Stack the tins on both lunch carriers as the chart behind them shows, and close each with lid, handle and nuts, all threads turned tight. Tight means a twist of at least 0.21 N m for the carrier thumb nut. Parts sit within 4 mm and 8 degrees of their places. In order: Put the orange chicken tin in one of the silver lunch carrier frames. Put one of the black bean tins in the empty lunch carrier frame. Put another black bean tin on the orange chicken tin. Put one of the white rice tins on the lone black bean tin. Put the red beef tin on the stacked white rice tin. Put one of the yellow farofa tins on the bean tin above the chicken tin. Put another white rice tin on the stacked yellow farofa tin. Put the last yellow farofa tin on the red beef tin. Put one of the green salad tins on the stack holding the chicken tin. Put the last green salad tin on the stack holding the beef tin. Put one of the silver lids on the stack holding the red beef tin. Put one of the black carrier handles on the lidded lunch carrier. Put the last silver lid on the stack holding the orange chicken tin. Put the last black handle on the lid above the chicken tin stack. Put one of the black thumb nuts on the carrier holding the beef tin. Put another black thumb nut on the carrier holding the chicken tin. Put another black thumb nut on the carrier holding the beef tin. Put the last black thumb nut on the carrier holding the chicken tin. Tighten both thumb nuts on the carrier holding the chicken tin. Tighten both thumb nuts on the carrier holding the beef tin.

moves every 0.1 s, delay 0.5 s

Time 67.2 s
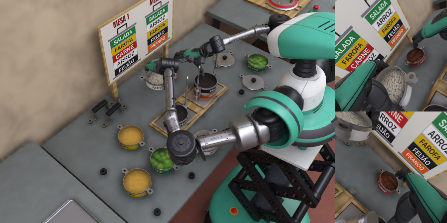C550 R530769543493600504412492548096t515469612i521624612m504625613r487625610l471620589e634725565 L500747503495600508547509412096t515511623i521389620m504390624r487394621l472398603e520721396

R498512502 L517494485498485499500
R500506500 L511501491499492499500
L505505496499497499500
L502505498499499499500
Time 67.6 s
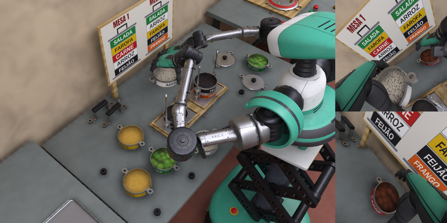C550 R513778554493600503406492532096t515469612i521624612m504625613r487625610l471621589e624727559 L509733494492599507578511439096t515512623i521389620m504390624r487394621l472398603e520715396

L501503500
L501501500
Lt498490502
hold
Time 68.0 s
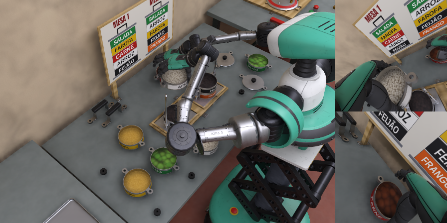C550 R510784556492600502405492529096t515469612i521624612m504625613r487625610l471621589e622731557 L516730488491599504590510458096t514512623i521389620m504390624r487394621l472398603e519713398

hold
R500500500 L500500500
R500502501 L502502499
R499504502 L503503499500499501500
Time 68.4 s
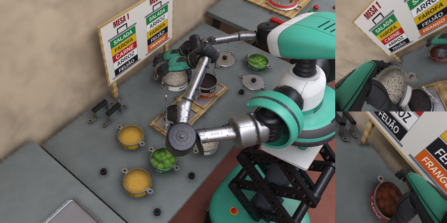C550 R510785556492600503405492529096t515469612i521624612m504625613r487625610l471621589e622731557 L517732487491600504591509459096t514512623i521389620m504390624r487394621l472398603e519713398

R499505502 L504504499
R499505502 L503504499
R499505502 L503505498500500501500
R499505502 L503504498
R499505502 L503504499
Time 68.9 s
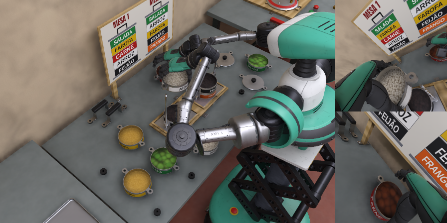C550 R510785556492600503405492529096t515469612i521624612m504625613r487625610l471621589e622731557 L517733487491600504591509459096t515512623i521389620m504390624r487394621l472398603e519713398

R499505502500500501500 L501504500
R499505502 L500505500
R499505503 L500505500
R499505502 L501504500
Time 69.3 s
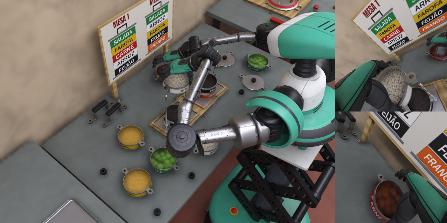C550 R510787557492600502405492529096t515469612i521624612m504625613r487625610l471621589e622732557 L518735487490599504591511460096t515512623i521389620m504390624r487394621l472398603e519714398

R499506501 L501504500
R499506500 L501503500t498491502i499509503m500512502r502509502
R500506500 L501503500
R500505501 L500503500
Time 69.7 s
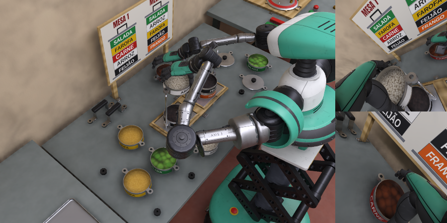C550 R509790558491600502405491529096t515469612i521624612m504625613r487625610l471621589e621732556 L519737486490599504591511460096t515512623i521389620m504390624r487394621l472398603e519715397

R500505501 L500504499
R499505500 L500504499
R499506500 L501504499
R499506501 L501503500
